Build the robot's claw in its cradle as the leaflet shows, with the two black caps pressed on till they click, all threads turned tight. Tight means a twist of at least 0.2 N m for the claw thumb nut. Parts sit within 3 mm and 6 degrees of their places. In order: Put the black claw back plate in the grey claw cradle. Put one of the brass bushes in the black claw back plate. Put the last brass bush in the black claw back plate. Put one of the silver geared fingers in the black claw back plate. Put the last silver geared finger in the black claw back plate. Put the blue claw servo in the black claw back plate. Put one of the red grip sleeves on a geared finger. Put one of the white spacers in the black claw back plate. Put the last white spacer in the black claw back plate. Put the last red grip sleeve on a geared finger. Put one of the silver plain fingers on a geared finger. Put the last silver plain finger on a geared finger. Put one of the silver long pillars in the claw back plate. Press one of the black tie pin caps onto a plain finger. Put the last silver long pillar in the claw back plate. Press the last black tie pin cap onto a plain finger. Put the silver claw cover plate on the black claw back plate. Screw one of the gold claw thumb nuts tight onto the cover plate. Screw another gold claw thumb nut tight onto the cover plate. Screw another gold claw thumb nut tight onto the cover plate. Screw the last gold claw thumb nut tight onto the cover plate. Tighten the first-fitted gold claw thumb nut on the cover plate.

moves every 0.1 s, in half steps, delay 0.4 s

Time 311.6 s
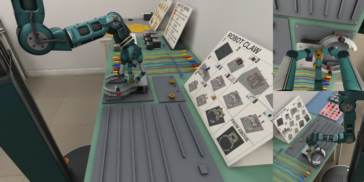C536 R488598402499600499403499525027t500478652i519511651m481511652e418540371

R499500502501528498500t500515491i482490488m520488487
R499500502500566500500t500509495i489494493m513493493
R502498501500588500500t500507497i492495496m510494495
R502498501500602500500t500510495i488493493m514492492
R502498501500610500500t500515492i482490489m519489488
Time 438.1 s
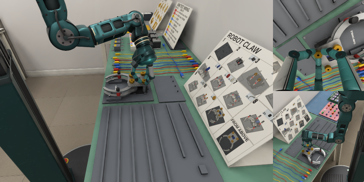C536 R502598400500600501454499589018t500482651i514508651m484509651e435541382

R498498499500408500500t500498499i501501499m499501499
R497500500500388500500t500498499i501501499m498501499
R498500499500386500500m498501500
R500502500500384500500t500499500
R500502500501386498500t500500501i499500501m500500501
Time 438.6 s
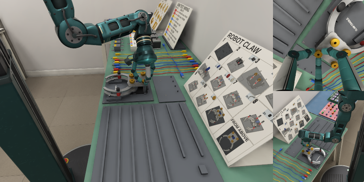C536 R503598400500600500467500594023t500480652i517510652m483510652e441540385

R498500499503394500500t500501502i498499501m502499501
R498500499503402500500t500502501
R500500500502432497500t500501501m503498501
R500500503t500506497i492495496m508495496
R499500502500520500500t500515492i481489488m518489488
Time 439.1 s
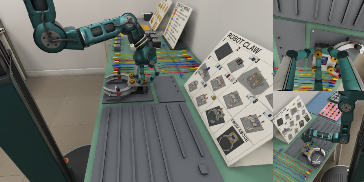C536 R503598400499600499402499520026t500478651i517510652m481511652e427541377

R499500502502564501500t500513493i483490489m516491490
R499500502500592500500t500513493i482490489
R499498502500606500500t500516492i479488486m519489488
R502498501500612500500t500521489i474485482m524486483
R502498501500616500500i474484481
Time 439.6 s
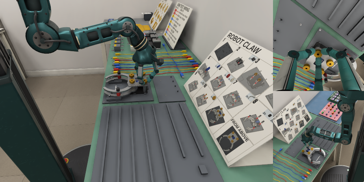C536 R502598400500600500400500494019t500481651i515508651m485508651e423541376

R502498501499616502500
R502498501499616502500
R501498498499598502500t500513494i484490490m515491491
R501498498499554502500t500502499i497498499m503498499
R501498498499500502500t500499500i501500500m499500500
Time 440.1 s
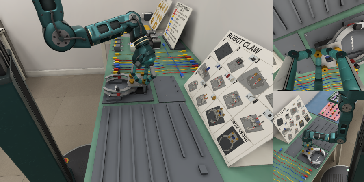C536 R502598400500600501439499579018t500481651i514508651m485508651e432541380

R500498497499444502500t500498500i501500500m499501500
R500500497500404500500t500498500i501500500m499501500
R498500499500386500500i500500499
R498500499500384500500
R498500499500386500500t500501500m500500499
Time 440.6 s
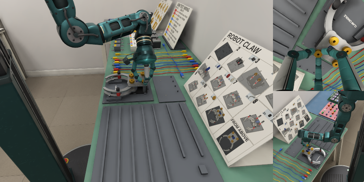C536 R503598400500600500480500598022t500480651i516509652m484509651e442540385

R500500500501388498500t500502501i502501501m498501501
R500500500501394498500
R500498500501406498500t500499501
R500498500501440498500t500510495i486492493m514492493
R502500501501480498500t500523487i471483481m529483481
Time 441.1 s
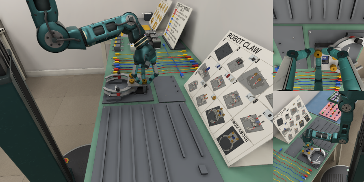C536 R502598400499600500406499535024t500479651i517510651m483510651e428541378

R500502500501530498500t500527484i468481476m532482476
R500500500500570500500t500519490i475486484m523486485
R500500500500594500500t500517491i478487486m521488487
R500500500500606500500t500519490i476486484m523487485
R500500500500614500500t500521488i474485481m526485482
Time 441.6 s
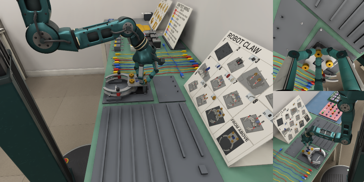C536 R502598400500600500401500483018t500482651i515509651m486508650e423541376

R500500500500616500500t500523487i472484480m527484480
R500500500500616500500t500512495i485491492m515491492
R500500500499614502500t500499500i500500501m500500501
R500498500499588502500i501500500m499500500
R500500500499546502500t500499500i501501500m499501500
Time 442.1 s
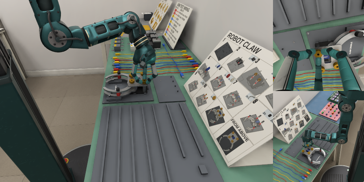C536 R502598400500600501426500567018t500482651i515508650m486508651e430541379

Rt500499500
Ri500500499m500500499
Ri500500499m500500499
hold
hold
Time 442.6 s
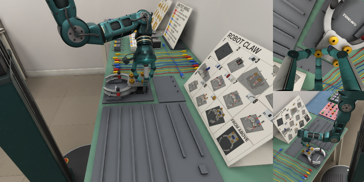C536 R503598400500600500490500599023t500480651i517510651m483510651e443540386

R500502500
hold
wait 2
R500500500500454500500
R499500502500408500500
R499500502500386500500
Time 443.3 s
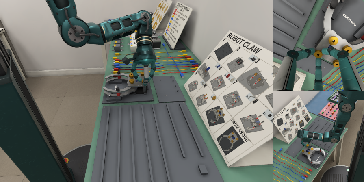C536 R502598400500600500490500599024t500479651i517510651m483510651e443540386

R500500500501386498500
R500500500501386498500t500500499
R500500500501386498500t500498501i501501502m499501502
R500500500501394498500t500498501i499500502m501500502
R500500500501402498500t500498501i503502501
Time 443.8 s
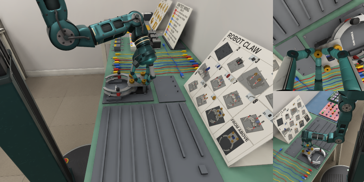C536 R502598400499600500432499574024t500479651i517510651m483510651e435541382

R501498498501428498500t500508497i491495495m509495495
R503498500t500522490i475486484m524486484
R501500498501516498500t500531482i464479471m534480471
R501500498500560500500i464479471m534480471
R501500498500588500500t500526485i467481474m532482474
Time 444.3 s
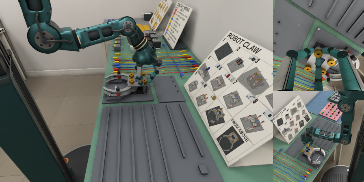C536 R502599401499600500401499488026t500477652i519511652m483510652e423541376

R500498500500604500500t500524486i468482476m531482476
R500498500500612500500i469482477m529483477
R500498500500616500500t500523487i470483478
R500498500500614500500i470483478m529484478
R500498500499614502500t500522487
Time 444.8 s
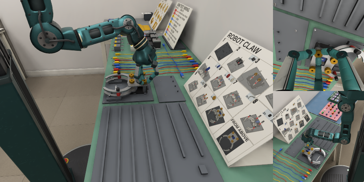C536 R502599400500600500403500526017t500482650i515509650m486508650e425541377

R500498500499602502500t500515492i479488487m520489487
R500500497499560502500t500504499i495497498m505497498
R500500497502506501500t500499500i501500500m499500500
R498500499502446501500t500499500
R498502499500404500500t500498499i501500499m499501499
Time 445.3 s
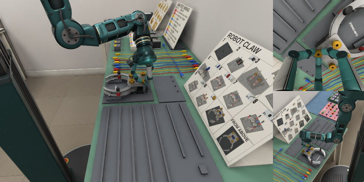C536 R503599400500600500473500596018t500482650i515509650m486508650e438541384

R498500499500388500500
R498500499500384500500
R500500500501384498500
R500500500500386497500t500499502i500500502m497502502
R500498500501394498500t500500502
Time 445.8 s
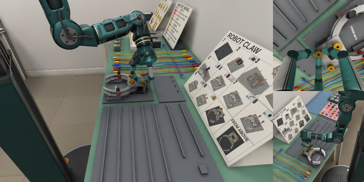C536 R503599400500600500446499584023t500480651i518510651m483510651e437541383

R499498502501402498500t500501502i499499502m497502502
R500498503501436496500t500503501i498499501
Rt500509496i488493494m513493494
R501500498503524500500t500520489i473485482m527484483
R501500498502566501500t500517490i476486484m523487486
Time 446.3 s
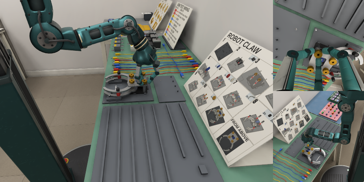C536 R502599400498600500400498499026t500479652i518510652m481511652e425541377

R500498500500592500500t500513494i482490490m515491492
R500498500500606500500t500514493i481489488m517490490
R500498500500612500500t500516492i479487487m519489489
R500498500500616500500t500518491i477486485m521488487
R500498500500616500500t500519490i476486484m522487486
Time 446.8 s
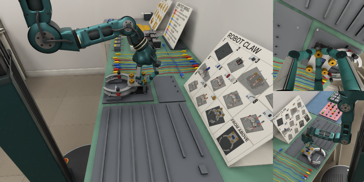C536 R502599400499600500401499511018t500482651i515509652m485508650e424541376

R500498500499614502500t500518490i477486484m521487486
R500498500499594502500t500510495i487492492m512493493
R501498498499550502500t500501500i499499500m501499500
R500498500499494502500t500499500i501500500m499500500
R498500499500436500500t500498500i501500500m499501500
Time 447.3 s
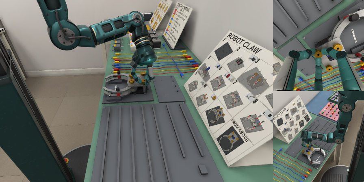C536 R503599400501600501457499590018t500482651i515509651m485508650e436541382

R498500499500398500500t500498499i501500499m498501499
R498500499500386500500t500498500m498501500
R500500500500384500500
R500500500501384498500i501501500
R500500500501388498500t500503501i498499501m501499502
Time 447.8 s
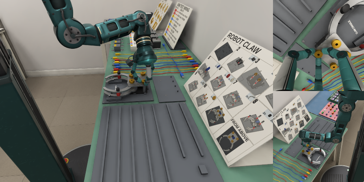C536 R503599400500600500460500592023t500480652i518510652m483510651e440540384

R500500500501396498500
R500498500502412497500m502499501
R502500501502446497500t500505497i493496496m507496496
Rt500512494i484491491m515491491
R500500500t500514493i482490489m517490490
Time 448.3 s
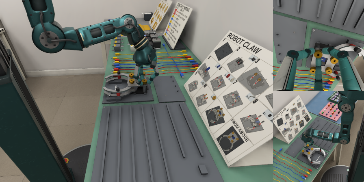C536 R502599400499600499401499513024t500480652i518510652m482510652e426541377

Ri482490489m517490490
R500498500500506500500t500515493i481489488m518490489
R500498500500538500500
R500498500500574500500
R500498500500598500500
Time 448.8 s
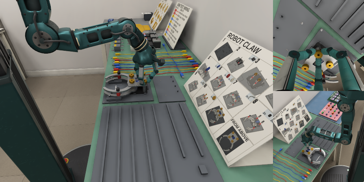C536 R502599400500600500402500480019t500482651i515509651m485509651e422541376

R500498500500608500500
R500498500500614500500
R502498501500614500500
R502498501500614500500
R502498501499614502500t500513493i482490489m517490490
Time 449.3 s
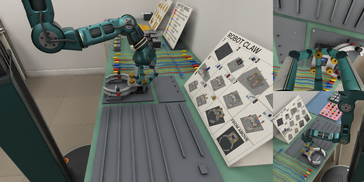C536 R502599400500600500406500534018t500482651i515509651m485509651e425541377

R500496500499586502500t500506497i491495496m508495496
R500496500500540503500t500499500i500500501m501500500
R500496500502480501500i501500500m499500500
R500498500502428501500t500499500i501501499m499501500
R498498499500396500500t500498500i501501499m498501500
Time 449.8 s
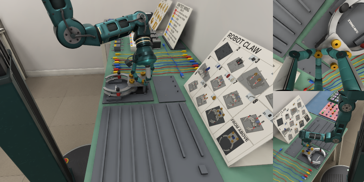C536 R503599400501600500480500598019t500482651i515509651m485509651e440540384

R498500499500386500500
R500500500500384500500m499501499
R500500500501384498500t500499501i501501501m499501501
R500500500502390497500t500501501i500500501m500500501
R498500499501398498500t500508497i490494496m510494496
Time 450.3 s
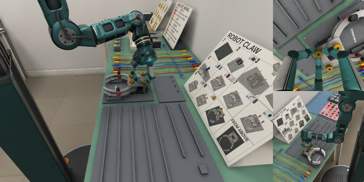C536 R503598400499600500439500580025t500479652i518510652m482510652e436541382

R500500500501414498500t500503500i498499500m502499500
R500500503501450498500t500508497i492495496m508495496
R500500503501494498500t500515493i483490490m517490490
R499500502502544501500t500516492i480489488m519489488
R500500500502580501500t500512494i484491491m514492492
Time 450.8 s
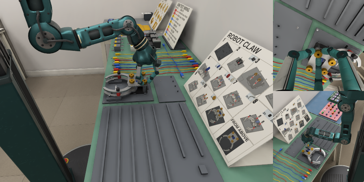C536 R502599400499600499400499493021t500480652i516509651m484509651e424541376

R500500500500600500500t500513493i483490490m516491491
R499498502498610499500t500514493i482489489m518490490
R500498500498614499500t500515492i481489488m518489489
R502500501500616500500t500516492i480489488m519489489
R502498501499616502500
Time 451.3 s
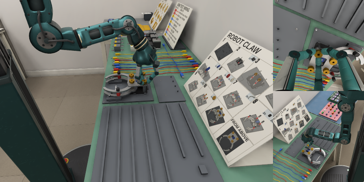C536 R502599400499600501402499518019t500482652i516509651m485509651e424541376

R500498500499612502500t500514493i483490490m516491490
R500498500499576502500t500506498i493496497m507496497
Rt500499500i501500500m500500499
R500498500499470502500t500499500m499500500
R500500500500418500500t500498500i501501500m499501500
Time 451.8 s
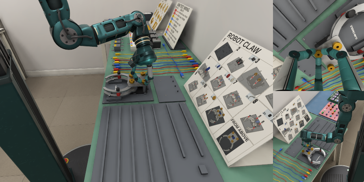C536 R503599400500600501466500594018t500482651i515509651m485509651e437541383

R498500499500390500500i501501500m498501500
R498500499500386500500t500499500
R500500500500386500500t500499499i501500499
R501500498501386498500t500501500i500500501m499501501
R501500498501392498500t500503501i498499501m502499501
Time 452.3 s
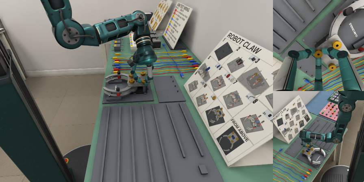C536 R503599400500600500452500588024t500479652i518510652m483510651e439541384

R498500499501398498500t500503501
R499498502501422498500t500502499i496498498m504498499
R500500503502460497500t500510495i488493493m512493494
R500500500501504498500t500516492i481489489m519489489
R500500500502550501500t500510495i487492493m512493493
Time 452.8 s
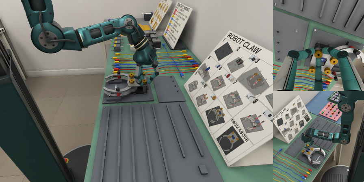C536 R503599400499600499400499506024t500480653i518510653m482510652e425541377

R500500500500584500500t500510495i487492493
R500498500500602500500t500511495i486492493m513493493
R500498500500612500500t500513494i484490491m515491491
R502498501500614500500t500515492i481489489m518489489
R502498501500616500500t500512494i485491492m514492492
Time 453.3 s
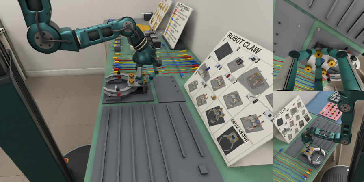C536 R502599400499600500400499503019t500482651i516509651m485509651e423541376

R502498501500614500500t500504499i495497498m505497498
R502498501499606502500t500499500i501500500m499500500
R500498500499570502500t500498500i501501500m499501500
Rt500498500i501501500m498501500
Rt500498500i501501500m498501500
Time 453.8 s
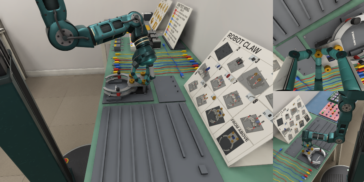C536 R503599400501600501450499587019t500482651i516509651m485509651e435541381

Rt500498500
R499500502500492500500
R500502503500454500500t500499500i502501500m498501500
R500502500500412500500t500498500m498501500
R498500499500390500500i502501500
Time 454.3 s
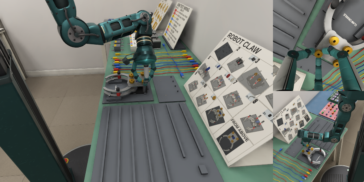C536 R503598400500600500489500599025t500479652i518510652m482510652e442540386

R498498499500386500500m498501500
R500498500500384500500t500499501m499501501
R500500500501386498500t500501501i498499501m501499501
R500500500501394498500t500504500i497498500m503498500
R500500500501400498500t500505500i496498500m505497500
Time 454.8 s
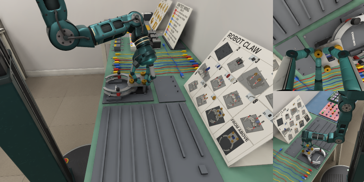C536 R502599400499600500432499573030t500476652i520512652m480511652e435541382

R502500501501430498500t500504499i495497498m505497498
R502500501501468498500t500513494i483490491m517490491
R501500498501514498500t500521488i473484482m526485482
R500500497502558501500t500515492i480488488m518490489
R501498498500588500500t500512494i483490490m514492491
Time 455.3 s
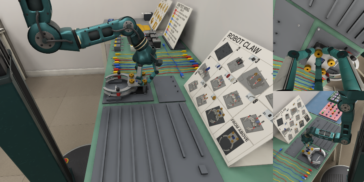C536 R502599400499600499401499487024t500480653i518510653m483510652e424541376

R500498500500604500500m515491491
R500498500498612499500t500514493i481489488m517490489
R500498500498616499500t500517491i479487486m520488487
R500498500500616500500t500518491i477487485m521487486
R500498500499614502500
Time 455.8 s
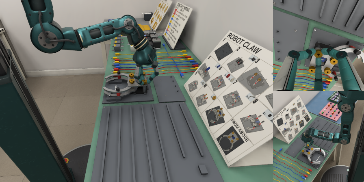C536 R502599400499600500403499525019t500482651i516509651m486508651e425541377

R500498500499600502500t500512494i484491491m514491491
R500498500499558502500t500503499i496498499m504498499
R498498499499506502500t500499500i501500500m499500500
R498498499500448500500t500498500i501500500m499501500
R498500499502406501500i501501499m499501499
